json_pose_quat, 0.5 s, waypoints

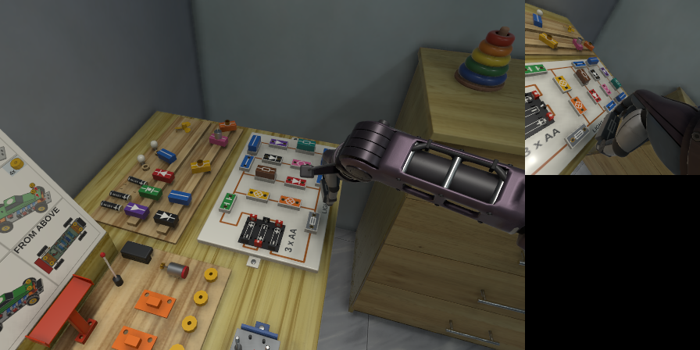R 540 -541 122, 0 0 -100, 59 -81 0, 27, tips 12 11 104, 12 65 105, 6 38 53, -9 35 47, -18 35 43. Base. Camera 399 -122 568, 41 -59 -70, -81 -59 2
{"arm": {"position": [0.540, -0.541, 0.122], "rotation": [0.001, -0.951, -0.311, -0.002], "gripper": 0.027, "thumb": [0.012, 0.011, 0.104], "index": [0.012, 0.065, 0.105], "middle": [0.006, 0.038, 0.053], "ring": [-0.009, 0.035, 0.047], "little": [-0.018, 0.035, 0.043]}, "base": [0.000, 0.000, 0.000]}

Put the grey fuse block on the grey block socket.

{"arm": {"position": [0.544, -0.537, 0.103], "rotation": [-0.003, -0.963, -0.269, -0.003], "gripper": 0.012, "thumb": [0.014, 0.024, 0.103], "index": [0.014, 0.052, 0.103], "ring": [-0.009, 0.036, 0.047], "little": [-0.018, 0.035, 0.042]}}
